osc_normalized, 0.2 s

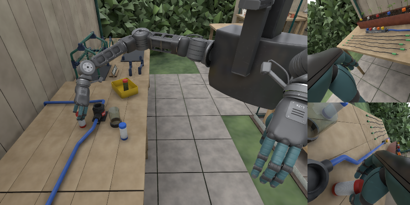R 596 -499 75, 39 -19 -90, 41 91 -1, 37, tips 15 22 125, 24 73 125, 7 74 126, -10 40 66. L 448 215 283, 11 -7 -99, -97 -24 -9, 96, tips 15 12 123, 21 -106 124, 4 -106 125, -13 -107 122. Camera 801 243 614, -56 -60 -57, -73 69 -1

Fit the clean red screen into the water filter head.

[0.008, -0.006, -0.012, 0.000, 0.000, 0.000, 0.55, 0.000, 0.008, 0.000, 0.000, -0.011, 0.000, 0.000, -0.016, 0.000, 0.000, 0.000, 0.000, 0.000, 0.000, 0.000, 0.000, 0.000, 0.000, -1.00, 0.000, 0.000, 0.000, 0.000, 0.000, 0.000, 0.000, 0.000, 0.000, 0.000, 0.000, 0.000]
